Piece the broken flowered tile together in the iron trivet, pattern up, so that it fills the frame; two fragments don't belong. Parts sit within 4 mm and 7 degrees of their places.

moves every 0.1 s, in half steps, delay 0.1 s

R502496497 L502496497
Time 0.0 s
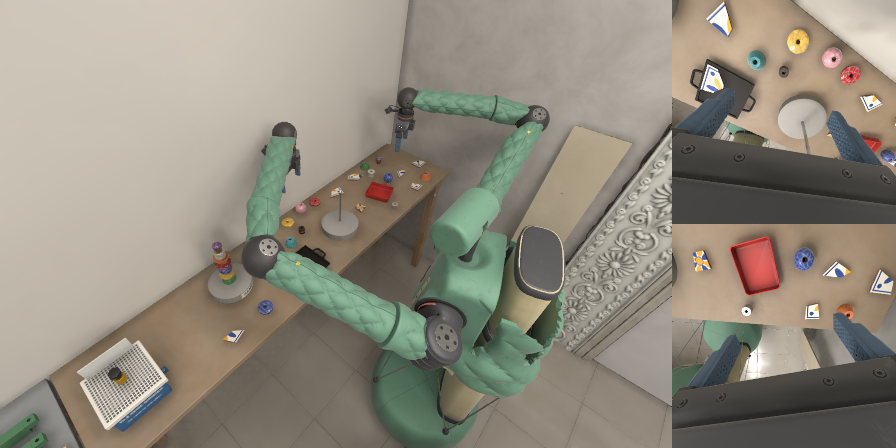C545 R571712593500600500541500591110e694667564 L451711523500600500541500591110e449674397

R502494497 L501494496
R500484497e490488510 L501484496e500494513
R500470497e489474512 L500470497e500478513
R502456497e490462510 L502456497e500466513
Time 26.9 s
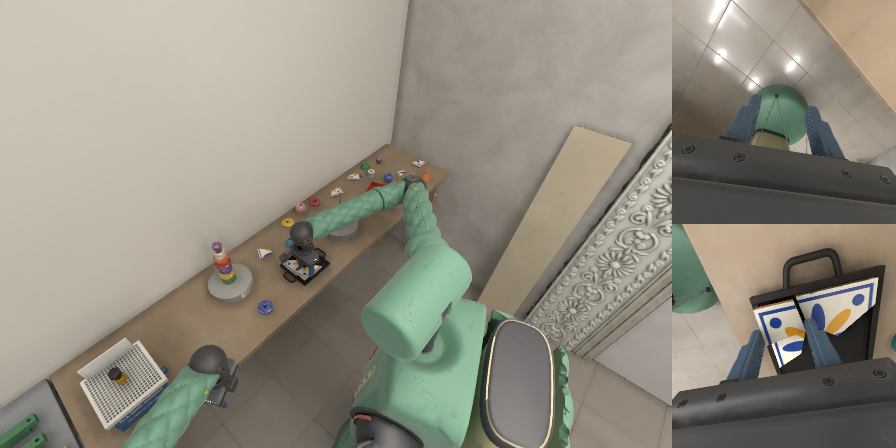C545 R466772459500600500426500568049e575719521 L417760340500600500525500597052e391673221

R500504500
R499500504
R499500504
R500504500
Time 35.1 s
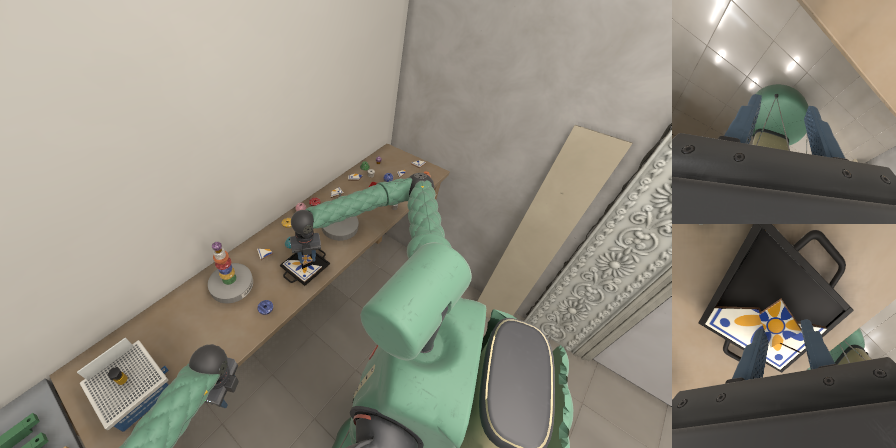C545 R467769470501600500598499519040e582717521 L417760340500600500525500597052e391672221

hold
hold
R498504499
R497512500
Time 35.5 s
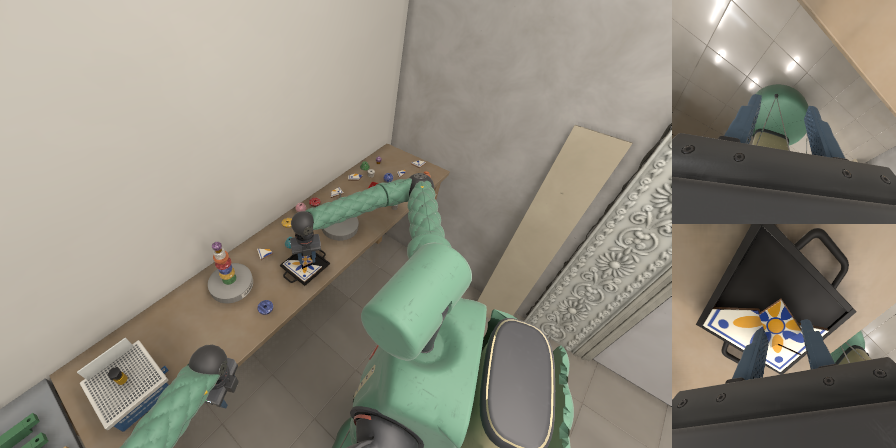C545 R466770470500600500598500519040e581717521 L417760340500600500525500597052e391673221

R497512500
R500510497e493502502
R500504493
R499500492
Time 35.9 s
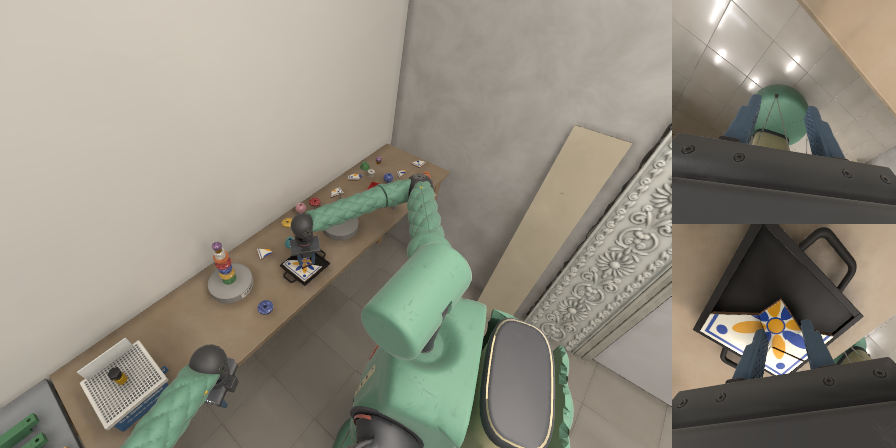C545 R466773470500600500598500519040e581717521 L417760340500600500525500597052e391672221

R500502493
R501504496
hold
R501498498
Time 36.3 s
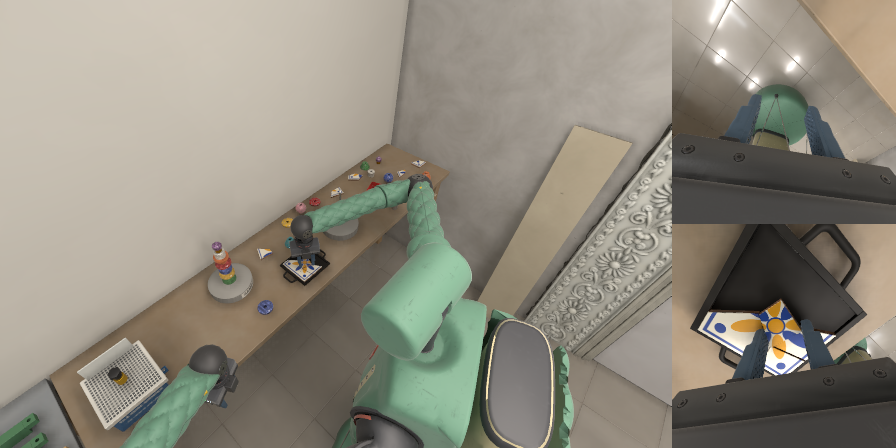C545 R466774469500600500598500519040e580718521 L417760340500600500525500597052e391672221

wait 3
R501496498500500500510
R501498498500500500506
hold
hold
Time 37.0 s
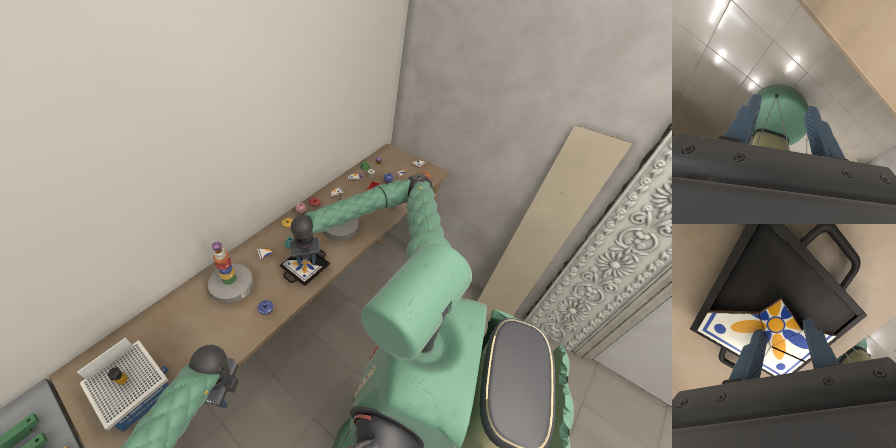C545 R466774469500600500598500519046e581717521 L417760340500600500525500597052e391672221

R500496497
hold
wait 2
R503478500
R509458504500498500500
